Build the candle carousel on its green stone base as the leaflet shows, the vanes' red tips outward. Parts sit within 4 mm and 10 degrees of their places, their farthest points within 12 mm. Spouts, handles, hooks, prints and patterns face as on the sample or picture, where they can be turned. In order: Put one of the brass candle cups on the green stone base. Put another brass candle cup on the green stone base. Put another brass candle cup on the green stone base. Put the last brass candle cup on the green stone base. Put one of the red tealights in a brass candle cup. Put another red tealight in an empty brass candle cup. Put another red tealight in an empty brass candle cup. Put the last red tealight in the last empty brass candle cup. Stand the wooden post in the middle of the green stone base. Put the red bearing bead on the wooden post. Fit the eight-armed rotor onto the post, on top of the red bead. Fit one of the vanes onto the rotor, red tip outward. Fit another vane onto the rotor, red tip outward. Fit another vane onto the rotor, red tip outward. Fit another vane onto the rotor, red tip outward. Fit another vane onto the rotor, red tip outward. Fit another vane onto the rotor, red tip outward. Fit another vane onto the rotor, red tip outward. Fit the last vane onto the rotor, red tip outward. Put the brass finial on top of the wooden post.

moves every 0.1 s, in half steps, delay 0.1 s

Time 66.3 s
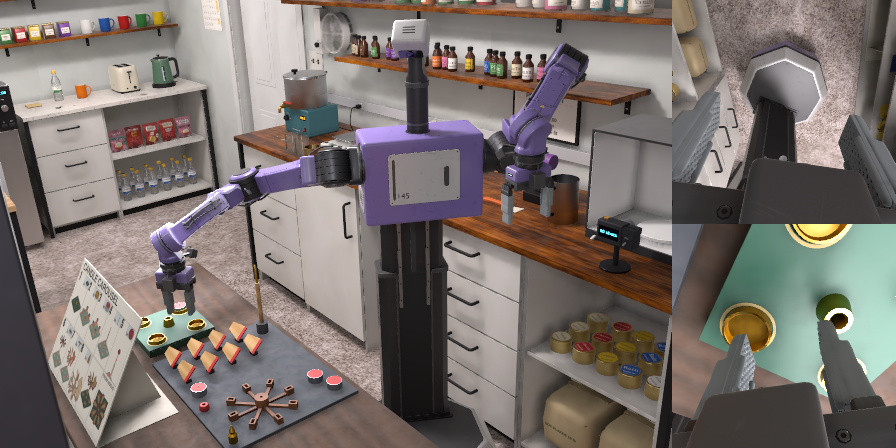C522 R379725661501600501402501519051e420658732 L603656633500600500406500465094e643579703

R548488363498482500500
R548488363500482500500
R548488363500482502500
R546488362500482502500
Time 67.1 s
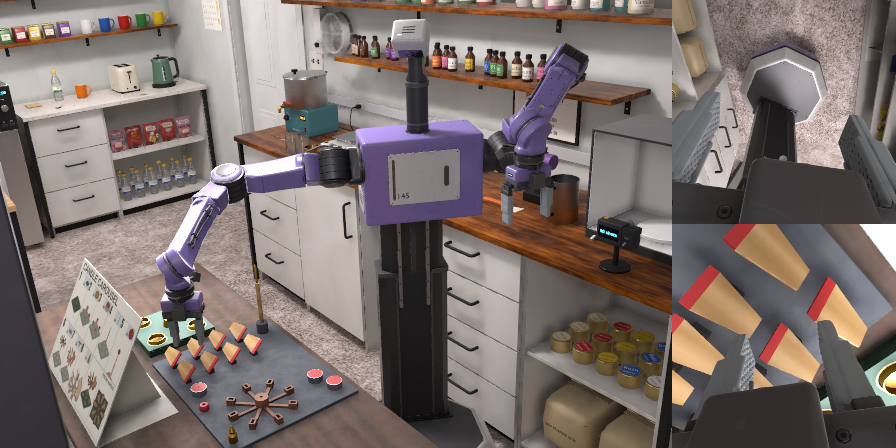C522 R395722615501600501400501498051e417641691 L603656633500600500406500465094e643579703

R542506374498482502500
R537524389498486502500
R532542411498488502500
R522550443
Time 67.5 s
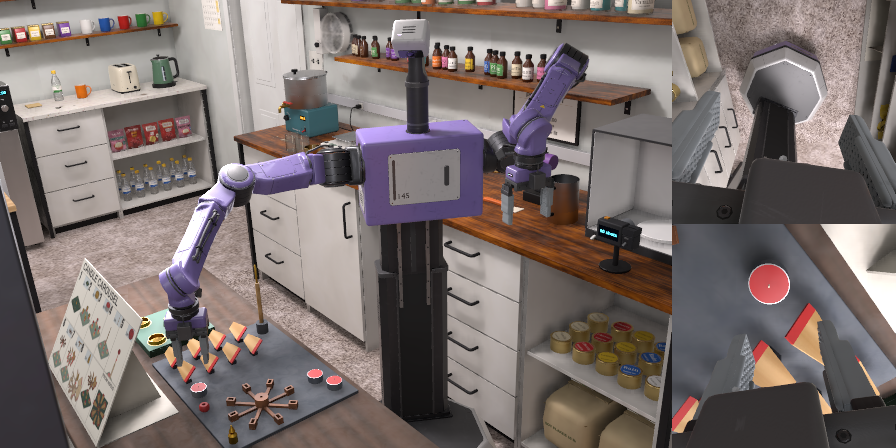C522 R400723597500600501400500490051e424638673 L603656633500600500406500465094e643579703

R512548472498496500500
R502532492
hold
hold
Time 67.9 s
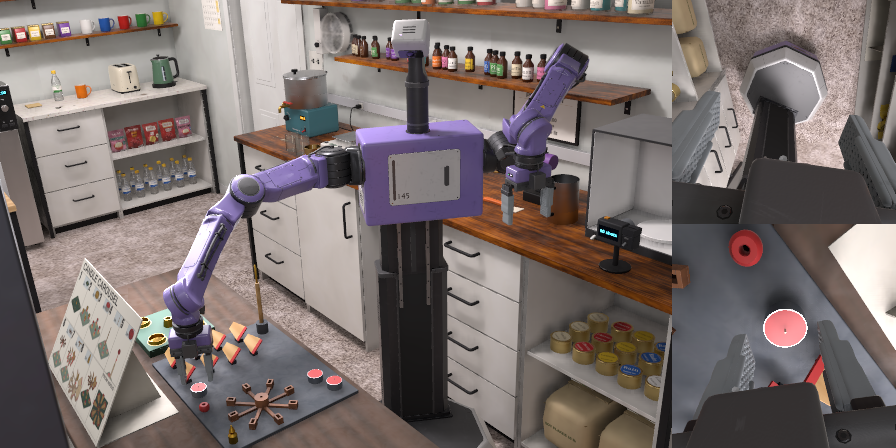C522 R402731592500600500401500488051e431642664 L603656633500600500406500465094e643579703

hold
hold
R500514500
R500526500
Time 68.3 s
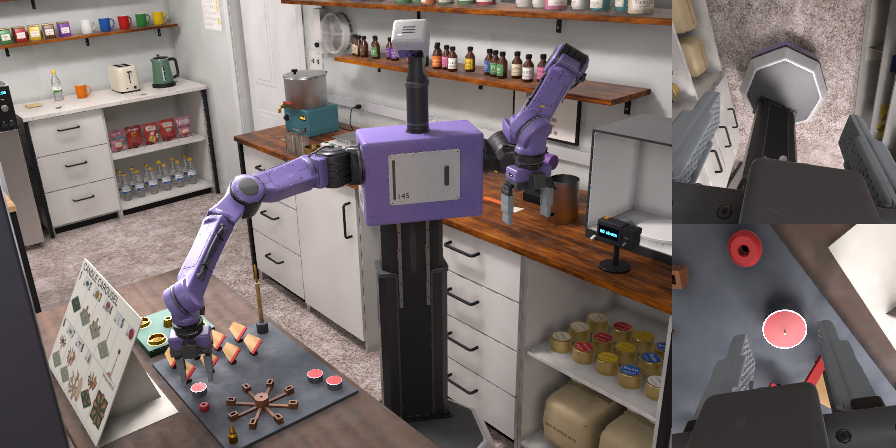C522 R402731592500600500401500488051e431642663 L603656633500600500406500465094e643579703

R500534502
R498532502
R500522500
hold
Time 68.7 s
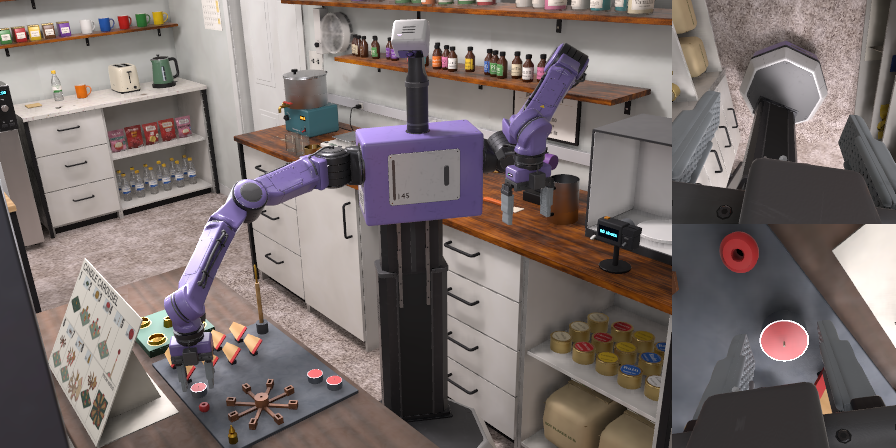C522 R402736592500600500401500488051e433646662 L603656633500600500406500465094e643579703

R500502500
hold
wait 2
R500500500500500500481
hold
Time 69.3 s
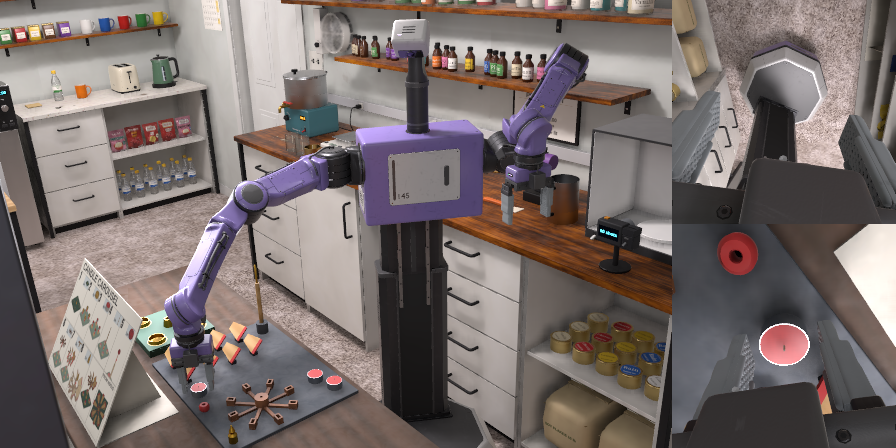C522 R402737592500600500401500488050e433646662 L603656633500600500406500465094e643579703

hold
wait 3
R500480500
R500458500
R500422500
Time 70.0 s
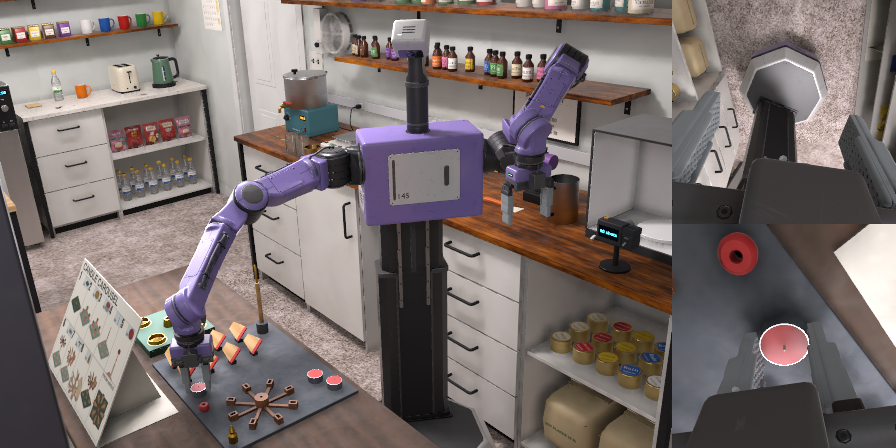C522 R402736592500600500401500488036e432644662 L603656633500600500406500465094e643579703

R496400507e470452539
R476406536e455460562
R453432570
R433464599
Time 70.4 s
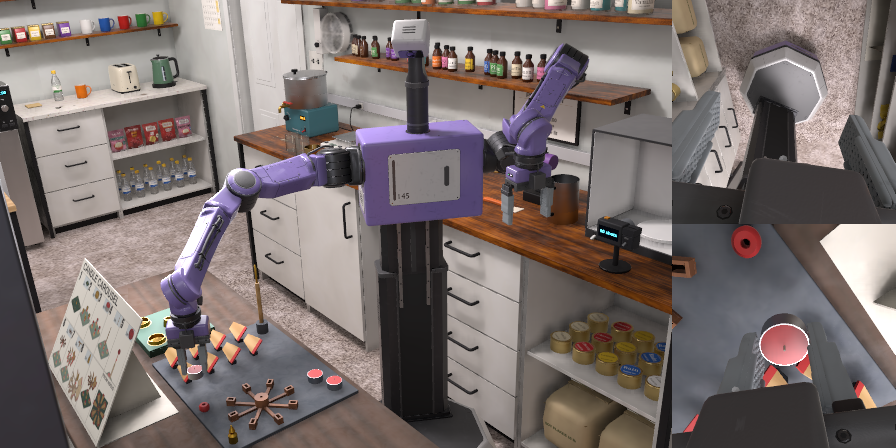C522 R401722593500600500401500488036e428638668 L603656633500600500406500465094e643579703

R422486613502500498500
R419496616
R419498618
R421498617
